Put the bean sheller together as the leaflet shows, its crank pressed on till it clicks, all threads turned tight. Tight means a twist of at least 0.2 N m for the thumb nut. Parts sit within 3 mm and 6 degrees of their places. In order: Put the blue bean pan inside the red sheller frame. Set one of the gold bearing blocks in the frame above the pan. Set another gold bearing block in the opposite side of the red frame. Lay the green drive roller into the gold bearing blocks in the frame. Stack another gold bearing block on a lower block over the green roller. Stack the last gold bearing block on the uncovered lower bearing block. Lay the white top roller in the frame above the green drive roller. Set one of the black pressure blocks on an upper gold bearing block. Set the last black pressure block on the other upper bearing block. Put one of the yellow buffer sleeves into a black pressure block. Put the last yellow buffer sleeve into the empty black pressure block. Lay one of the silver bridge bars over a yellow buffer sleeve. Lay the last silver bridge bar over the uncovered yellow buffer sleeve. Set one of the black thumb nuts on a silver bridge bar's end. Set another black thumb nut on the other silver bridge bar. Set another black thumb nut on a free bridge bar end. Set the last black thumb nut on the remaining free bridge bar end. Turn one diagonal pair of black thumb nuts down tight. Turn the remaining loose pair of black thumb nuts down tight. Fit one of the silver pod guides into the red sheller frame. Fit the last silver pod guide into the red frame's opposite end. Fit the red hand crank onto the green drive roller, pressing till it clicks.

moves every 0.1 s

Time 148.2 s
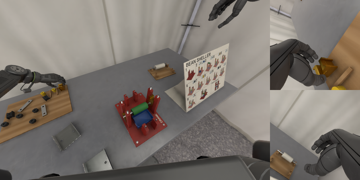C550 R582525357488596527460471587035t512515604i518563605m503563605r489564602l477565592e621538274 L373618360485594530410500455039t513486605i518435605m503435605r489434602l477432592e385559272

L500527498
L500516498
hold
hold
Lt500497500i500503500m500503500r500503500l500501500
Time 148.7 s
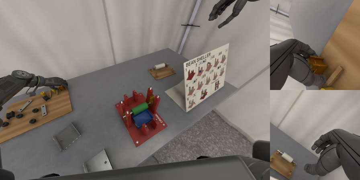C550 R582525357488596527460471587035t512515604i518563605m503563605r489564602l477565592e621538274 L373624360485594531410500455039t513486605i518435605m503435605r489434602l477433592e386563273

Lt500495500i500505500m500505500r500505500l500504500
Lm500505500
Lt500495500i500505500m500505500r500505500l500504500
Lt500496500i500505500m500506500r500505500l500504500
Lt500496500i500505500m500506500l500504500
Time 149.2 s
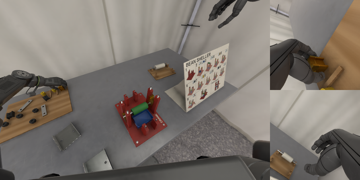C550 R582526357488596527460471587035t512515604i518563605m503563605r489564602l477565592e621538274 L373624360485594531410500455025t513480605i518442605m503442606r489442602l476438592e386563274

Lt500496500i500505500m500501500r500505500l500504500
Lt499500500i500505500r500505500l500505500
Lt500496499i500501500m500502499r500506500l501508500
Lt501490497i500504498m500504498r500501500
Lt501483495i500506498m500506498r500502500
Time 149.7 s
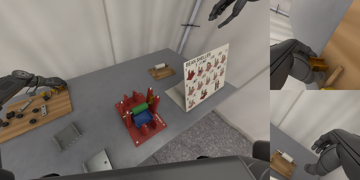C550 R582526357488596527460471587035t512515604i518563605m503563605r489564602l477565592e621538274 L373624360485594531410500455021t513479604i518444605m503445605r489445602l477447592e386563274

hold
L501498499i499508498r500503499
L501494499t500486496
L501488499
L501478499
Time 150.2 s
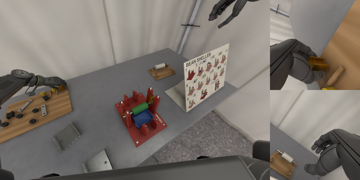C550 R582526357488596527460471587035t512515604i518563605m503563605r489564602l477565592e622538274 L373623360485594530411500455021t514478604i517444605m503445605r489446602l477448592e386563273

L501468499e495484497
L501459498e494479495
L500456498e495477494
L501466499e497486498
Lt498486496r501502499e500491499
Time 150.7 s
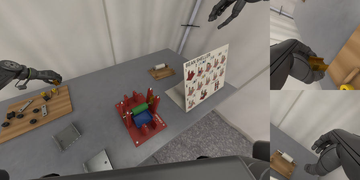C550 R582526357488596527460471587035t512515604i518563605m503563605r489564602l477565592e622539274 L373609360485594531411500455021t514478604i517444605m503445605r489446602l477448592e384556271

L501492499
hold
hold
hold
B498501500
B490502500
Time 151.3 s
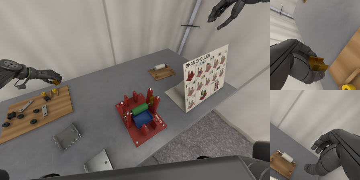C550 R582527357488596527460471587035t512515604i518563605m503563605r489564602l477565592e622539274 L373609360485594530410500455021t513478604i517444605m503445605r490446602l477448592e384556270

B479505500
B467508500
B456511500
B447513500
B440514501
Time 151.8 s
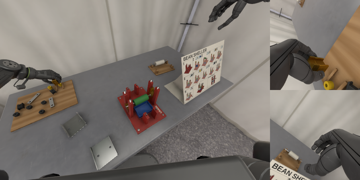C550 R582527357488596527459471587035t512515604i518563605m503563605r489564602l477565592e622539270 L373609359485594530411500455021t513478604i517444605m503445605r490446602l477448592e383556266

B436515501
B433516501
B432517500
B433516500
Lt497486496i501508498r500502499 B437515500
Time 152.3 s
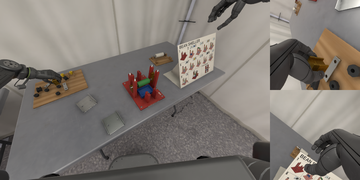C550 R582527357488596527460471587035t512515604i518563605m503563605r489564602l477565592e621539270 L373609360485594531410500455021t513478604i517444605m503445605r490446602l477448592e383556267

B442514500
B449513500
B458510501
B469507501
B480505500
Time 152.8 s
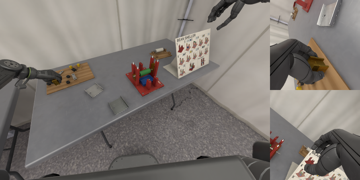C549 R582527358488596527460471587035t512515604i518563605m503563605r489564602l477565592e622539274 L373609360485594531411500455021t512478604i518445605m503445605r490445602l477448592e384556271

hold
hold
hold
hold
hold
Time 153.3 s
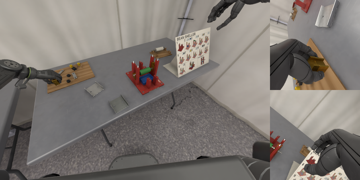C550 R582527358488596526460471587035t512515604i518563605m503563605r489564602l477565592e622539273 L373610360485594530410500455021t512478604i518445605m503445605r490445602l477448592e384556270

hold
Lt499486496i499507498r500502500
hold
hold
hold
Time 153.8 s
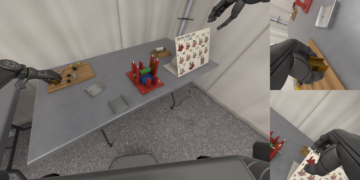C550 R582527357488596527460471587035t512515604i518563605m503563605r489564602l477565592e622539274 L373609360485594530410500455021t512478604i518444605m503445605r489445602l477448592e384556270

hold
L521488502
L541478505
L558469507500501500500
L564466508
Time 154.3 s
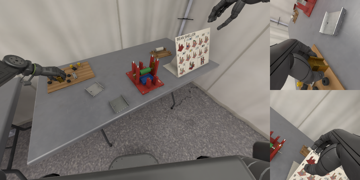C550 R582527357488596527460471587035t512515604i518563605m503563605r489564602l477565592e622539274 L385603362485594530410500456021t512478604i518444605m503445605r489445602l477448592e382553268

L566465508e502481504
L566465509500501500500e505481508
L565466508e508479513
L565466508
L565466508500501499500t500486496r500503499
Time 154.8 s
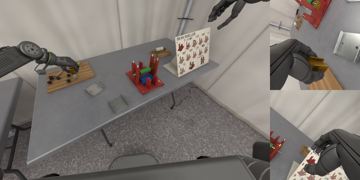C550 R582526357488596527460471587035t512515604i518563605m503563605r489564602l477565592e622539274 L411590365485594530410499456021t512478604i518444605m503445605r489445602l477448592e384545270

L566467508
L567469508
L568472508500501500500e523479527
L569476509e526480528
L570480509500501500500e530480530
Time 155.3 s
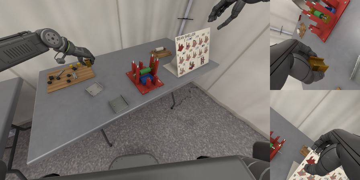C550 R582527357488596527460471587035t512515604i518563605m503563605r489564602l477565592e622539274 L437580369485594530410499457021t513478604i517444605m503445605r489446602l477448592e391538279

L571484509e533483530
L571489509500501499500e537485531
L571492509
L572495509500501499500
L572497509
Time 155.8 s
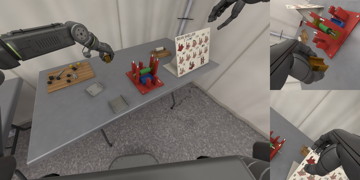C550 R582527357488596527460471587035t512515604i518563605m503563605r489564602l477565592e622539274 L466576373486595529409499458021t513478604i517444605m503445605r489446602l477448592e405532291

L572498509500501500500e551494529
L572499509500501500500e554495527
L572499509e558496525
L571501509e560501522
L567505508e559506519
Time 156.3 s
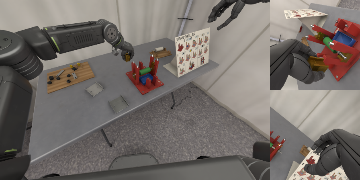C550 R582527357488596527460471587035t512515604i518563605m503563605r489564602l477565592e621539274 L494577377486595528409499459021t513478604i517444605m503445605r489446602l477448592e426530301

L550516505e544512514
L530526503e528515510
L512525500e512513506
Le505510504
hold
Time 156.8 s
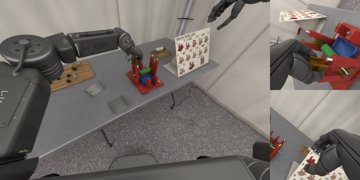C550 R581527357488596527460471587035t512515604i518563605m503563605r489564602l477565592e621539274 L505585378486595529409499459021t513478604i517444605m503445605r489446602l477448592e437534304

L499500498500501500500
hold
hold
hold
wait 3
L498499499
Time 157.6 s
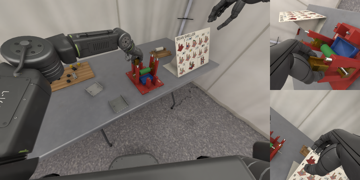C550 R582527357488596527460471587035t512515604i518563605m503563605r489564602l477565592e621539274 L505585378486595529408499460021t513478604i517444605m503445605r489446602l477448592e437535305

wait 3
L499498498
hold
hold
L499498498500498498500
L500498497501496498500
L499498497501496498500
